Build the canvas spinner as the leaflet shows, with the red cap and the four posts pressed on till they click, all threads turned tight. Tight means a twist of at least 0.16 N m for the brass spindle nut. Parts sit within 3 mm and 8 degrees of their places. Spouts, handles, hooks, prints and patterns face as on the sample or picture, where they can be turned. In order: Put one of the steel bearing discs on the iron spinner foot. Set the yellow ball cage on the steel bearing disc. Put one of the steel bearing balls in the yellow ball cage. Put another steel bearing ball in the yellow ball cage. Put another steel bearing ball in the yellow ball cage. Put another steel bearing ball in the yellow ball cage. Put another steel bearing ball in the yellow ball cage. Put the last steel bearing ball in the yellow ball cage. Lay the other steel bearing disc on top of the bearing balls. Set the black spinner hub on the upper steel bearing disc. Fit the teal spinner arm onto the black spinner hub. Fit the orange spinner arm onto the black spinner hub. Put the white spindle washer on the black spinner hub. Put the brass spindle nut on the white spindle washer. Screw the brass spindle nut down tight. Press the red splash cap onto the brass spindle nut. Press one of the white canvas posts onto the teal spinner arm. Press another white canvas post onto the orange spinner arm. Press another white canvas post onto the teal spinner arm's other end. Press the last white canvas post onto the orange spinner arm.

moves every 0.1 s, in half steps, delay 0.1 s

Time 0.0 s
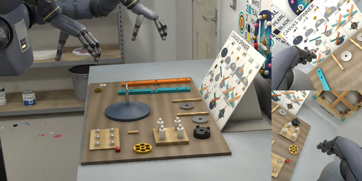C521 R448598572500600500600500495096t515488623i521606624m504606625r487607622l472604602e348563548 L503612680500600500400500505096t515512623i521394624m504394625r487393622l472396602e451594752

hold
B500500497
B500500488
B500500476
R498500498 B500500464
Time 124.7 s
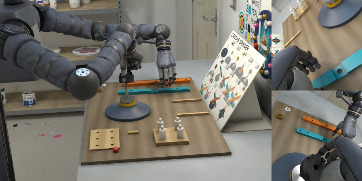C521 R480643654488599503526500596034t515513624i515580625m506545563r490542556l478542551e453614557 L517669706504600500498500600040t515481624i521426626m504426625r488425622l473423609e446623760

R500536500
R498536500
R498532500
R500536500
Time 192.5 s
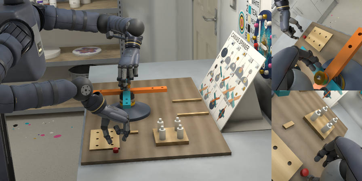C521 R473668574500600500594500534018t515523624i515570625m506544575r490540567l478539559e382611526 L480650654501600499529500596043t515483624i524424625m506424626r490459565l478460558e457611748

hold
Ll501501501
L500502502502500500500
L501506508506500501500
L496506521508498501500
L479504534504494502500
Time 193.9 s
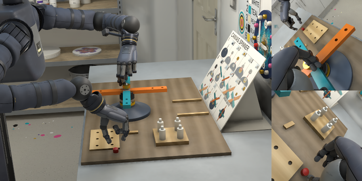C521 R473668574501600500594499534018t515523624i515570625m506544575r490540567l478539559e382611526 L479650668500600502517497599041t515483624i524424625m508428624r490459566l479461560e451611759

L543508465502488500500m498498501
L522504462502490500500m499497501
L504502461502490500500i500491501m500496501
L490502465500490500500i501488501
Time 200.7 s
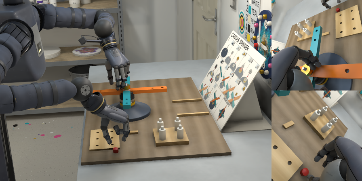C521 R473668574500600500594500534018t515523624i515570625m506544575r490540567l478539559e382611526 L469651659498600502446497584045t515483624i524423626m507423625r490459566l479461560e453609758

L527500545
L546502533
L557504510m499498501
L551502491m499497501
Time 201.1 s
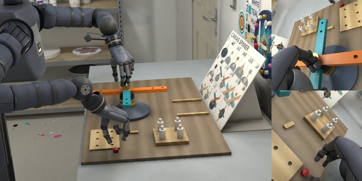C521 R473668574500600500594500534018t515523624i515570625m506544575r490540567l478539559e382611526 L475651666498600502446497584040t515483624i524427625m506428624r490459566l479461560e449608765

L540500480m500496500
L527502469i501491501
L514502464i501489501m501498500
L492500459i501491500e519496468
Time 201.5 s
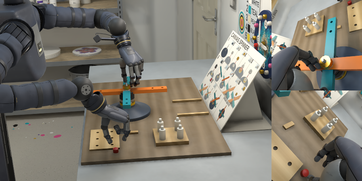C521 R473668574500600500594500534018t515523624i515570625m506544575r490540567l478539559e382611526 L483651662498600502445497584043t515483624i523425625m506424625r490459566l479461560e451608760

L472498459i501497500
L453498477i500502500
L445500498i500504500
L453500511
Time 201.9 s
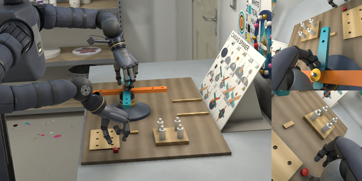C521 R473668574500600500594500534018t515523624i515570625m506544575r490540567l478539559e382611526 L476651655498600503445497584047t515483624i524421625m507421626r490459566l479461560e455608755

L464500520m500505499
L479500526m499508499
L493500533m499508499
L510500539
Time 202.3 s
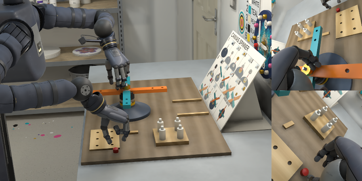C521 R473668574500600500594500534018t515523624i515570625m506544575r490540567l478539559e382611526 L469651659498600502446497584044t515483624i524423625m507424625r490459566l479461560e453609758

L527502543m499502500
L546504531
L555504510m499498501
L549502491m499497501
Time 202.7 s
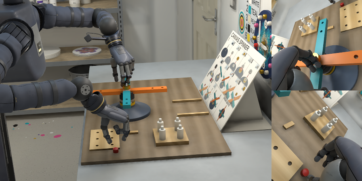C521 R473668574500600500594500534018t515523624i515570625m506544575r490540567l478539559e382611526 L475651666498600502446497584041t515483624i524427625m506427625r490459566l479461560e449608765

L540500480i500494501m500497500e518492476
L527502469i500491501
L512502465i501489501
L492500459i501492501
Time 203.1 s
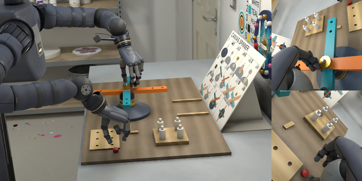C521 R473668574500600500594500534018t515523624i515570625m506544575r490540567l478539559e382611526 L483651662497600502445497584043t515483624i523425625m506424625r490459566l479461560e452607760

L476498458i501497500
L477498474i500502500
L491500491i500504500
L500500500
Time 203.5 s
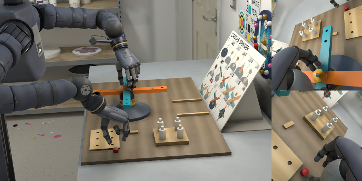C521 R473668574500600500594500534018t515523624i515570625m506544575r490540567l478539559e382611526 L479651655498600503445497584045t515483624i524421625m506424625r490459566l479461560e455608754

hold
hold
hold
L474500503
L448500507
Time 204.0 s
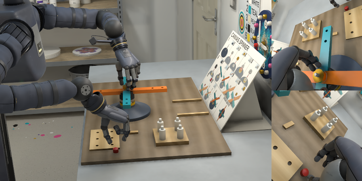C521 R473668574500600500594500534018t515523624i515570625m506544575r490540567l478539559e382611526 L479651655498600503445497584044t515483624i524424626m506424625r490459566l479461560e455608754

L451500513
L464500520
L479500526m500509499
L493502533m499509499
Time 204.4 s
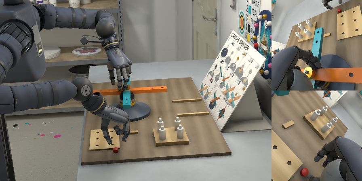C521 R473668574500600500594500534018t515523624i515570625m506544575r490540567l478539559e382611526 L470651657498600502446497584047t515483624i524424626m507418626r490459566l479461560e453609757

L512502541m499505499
L529502543m499502500
L547502529e490488519
L555502506m500498501
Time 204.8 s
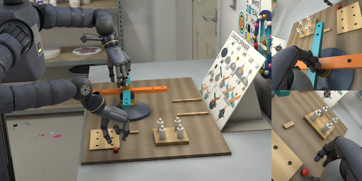C521 R473668574500600500594500534018t515523624i515570625m506544575r490540567l478539559e382611526 L471651665498600502446497584042t515483624i524424626m506428624r490459566l479461560e449608764

L547502489m500497501
L536502478i500493500m500497500
L525502469i501490501
L512502463i501488501
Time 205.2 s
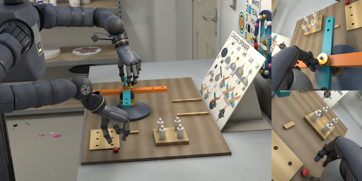C521 R473668574500600500594500534018t515523624i515570625m506544575r490540567l478539559e382611526 L481651665498600502445497584039t515483624i522432624m506425625r490459566l479461560e451607762

L490500459i501492500m500499500
L474498461i501499500
L479498476i500503500
L493500493i500504500
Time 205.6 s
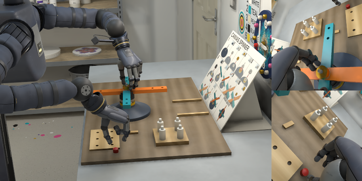C521 R473668574500600500594500534018t515523624i515570625m506544575r490540567l478539559e382611526 L480651656498600503445496584046t515483624i524420625m506424625r490459566l479461560e455608755

hold
L500500500
L494498501
L472498503
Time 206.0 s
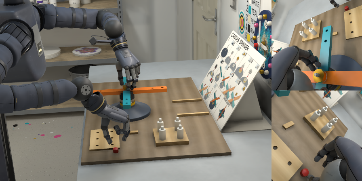C521 R473668574500600500594500534018t515523624i515570625m506544575r490540567l478539559e382611526 L479651655498600503445497584044t515483624i524423625m506424625r490459566l479461560e455608754

L452500507
L453500513
L466502520m500506499
L481502528m500508499
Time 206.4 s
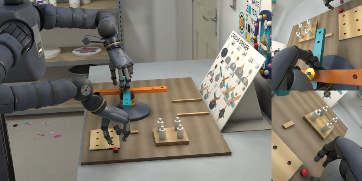C521 R473668574500600500594500534018t515523624i515570625m506544575r490540567l478539559e382611526 L472651656498600502446497584047t515483624i524423625m507417626r490459566l479461560e454609756

L493500533m499508499e485492530
L512500539e481488534
L529502543
L545504529
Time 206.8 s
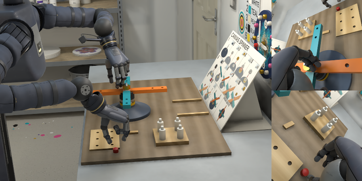C521 R473668574500600500594500534018t515523624i515570625m506544575r490540567l478539559e382611526 L469651662498600502446497584042t515483624i524423625m507428624r490459566l479461560e451607762

L553502507m500498501
L547500489m500497500
L538500478i500494501m500497500
L525502469i501491501
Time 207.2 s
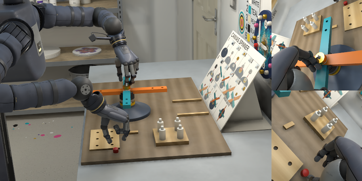C521 R473668574500600500594500534018t515523624i515570625m506544575r490540567l478539559e382610526 L479651666498600502445497584039t515483624i523431624m506426625r490459566l479461560e450607763

L512502463i501489501
L489500457i501491501
L474498459i501497500
L477500476i500502500
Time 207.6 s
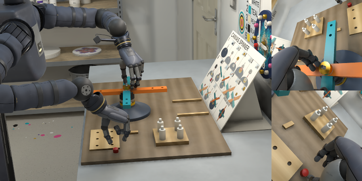C521 R473668574500600500594500534018t515523624i515570625m506544575r490540567l478539559e382610526 L482651658497600503445496584045t515483624i524421625m506424625r490459566l479461560e454607756

L493500493i500504500
L500500500
hold
hold
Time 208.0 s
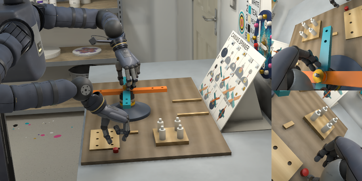C521 R473668574500600500594500534018t515523624i515570625m506544575r490540567l478539559e382610526 L479651655498600503445497584044t515483624i524423625m506424625r490459566l479461560e455608754

L502502498496500498500t500493500i500503500m500503500l500500499
L504504496494500497500t500499500i500501500m500500501l500500499
L502502496496500496500t500490499i499505499m500504499r500500499
Lt500502500i500499500m500499500r500500501l500500501
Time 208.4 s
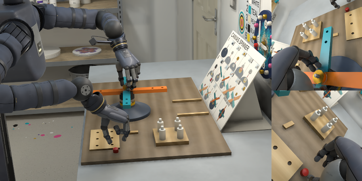C521 R473668574500600500594500534018t515523624i515570625m506544575r490540567l478539559e382610526 L479652654499600500445499584039t515479624i524425625m506425625r490459566l479461559e455609754

Li500499500r500500501
Lt500499501i500503501m500503501
Li500505500
L500500502t500495500i500505500m500505500
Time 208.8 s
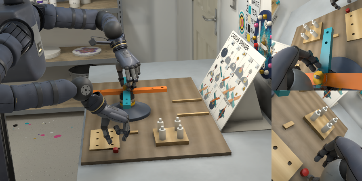C521 R473668574500600500594500534018t515523624i515570625m506544575r490540567l478539559e382610526 L479652654500600500445500584038t515479624i524426625m506426625r490459566l479461560e454609754

Lt500495500i500506500m500505500
Lt500495500i500505500m500505500
Lt500495500i500506500m500505500
Lt500501500i500501500m500503500
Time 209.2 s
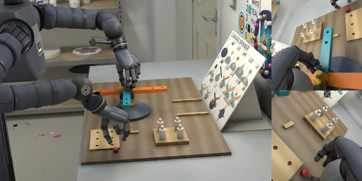C521 R473668574500600500594500534018t515523624i515570625m506544575r490540567l478539559e382610526 L479652654500600500445500584026t515474625i524433626m506433626r490459566l479461560e454609755

Lt501488497i499506498m500505498r500500499l500500499
Lt502477492i498511496m500510495r500500497l501500497
Lt503469488i498515495m500514494
Lr500500497l501500497
Li498515495r500500497l501500497
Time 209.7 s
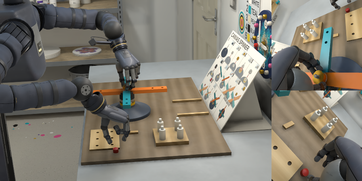C521 R473668574500600500594500534018t515523624i515570625m506544575r490540567l478539559e382610526 L479652654500600500445500584022t516471624i524435625m506434625r490460564l479461557e454609755

Lm499514494r500500497
Lt501478493i498511497m499511496r500500497l500500498
Lt501480493m499510496r500500497l500500498
L502500500500502500500m500510496l500500498
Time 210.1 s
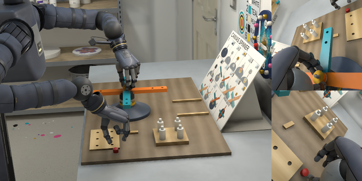C521 R473668574500600500594500534018t515523624i515570625m506544575r490540567l478539559e382610526 L479652654500600500445500584022t516471624i524435625m506434625r491460560l479461554e454609755

L502500500500512500500t501479493i499511497r500499497l500499498
L500498500500524500500t501477493
L500498500500528500500t500479493
L500500500500530500500t500477493m500510496r499499499l500499499e502490500
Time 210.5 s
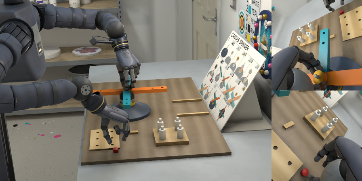C521 R473668574500600500594500534018t515523624i515570625m506544575r490540567l478539559e382610526 L479652654500600500456500590021t517472624i524435625m506435625r491459557l479460552e454609755

L500500498500530500500t500475491i498513496m500512495
L500498498500530500500t500472489i497514495m500512495r499499499
L500498498500530500500t499471489i497515495m500513495r500498499l500499500
L500500498498530500500
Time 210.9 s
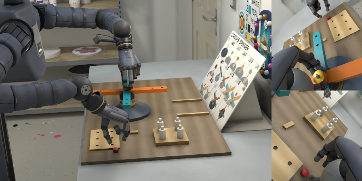C521 R473668574500600500594500534018t515523624i515570625m506544575r490540567l478539559e382611526 L480652654500600500476500597021t518471624i524435625m506436625r490458556l478459551e455608755

L498500498498528500500m500512495
L498498498500530500500
L498500498500530500500t496471488
L498500498500530500500
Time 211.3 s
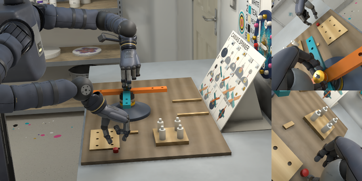C521 R473668574500600500594500534018t515523624i515570625m506544575r490540567l478539559e382611526 L480652654500600500498500600020t520471624i524435625m505437625r490457556l478458551e455609753

L498498500500530500500
L498500498500528500500
L496500498500518500500t494472489
hold
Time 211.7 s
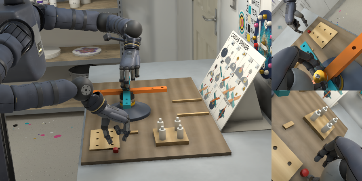C521 R473668574500600500594500534018t515523624i515570625m506544575r490540567l478539559e382611526 L480652654500600499517501598020t520471624i523435625m505437625r490457556l478458551e456610750

hold
L496498498502516500500t492471489m501510496
L496498498502528500500
L496500498500520500500
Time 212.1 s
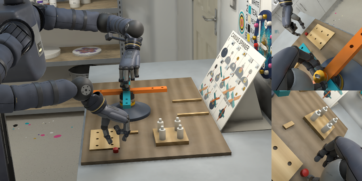C521 R473668574500600500594500534018t515523624i515570625m506544575r490540567l478539559e382611526 L480652654500600500525500597020t519471624i523435625m505437625r490457556l478458551e457611749

L496500500500508500500
hold
Lt492471488
L498500500502500502500
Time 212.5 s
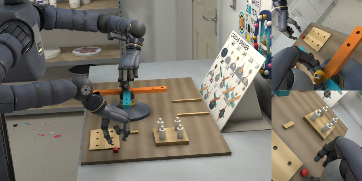C521 R473668574500600500594500534018t515523624i515570625m506544575r490540567l478539559e382611526 L480652654500600499531501595021t518472624i523435625m506437625r490457556l478458551e457611748

L498500500500488502500e499490508
L496500500500478500500t494478492i499511496m500508496
L498500500500482500500t498492498i500504499m500503499
L498500498500494500500t502501500i500499500m499500500
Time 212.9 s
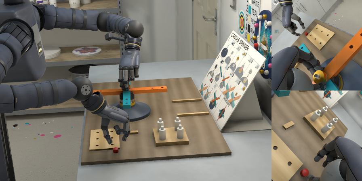C521 R473668574500600500594500534018t515523624i515570625m506544575r490540567l478539559e382610526 L480652654500600499520501598021t515472624i524435625m505436625r490457556l478458551e457610750

Lt503502500i499497500m500498500
Lt502502500i499496500m500497500
Lt501503500i500495500m500496500
Lt499509500i500491500m501490500r500502504l501502502
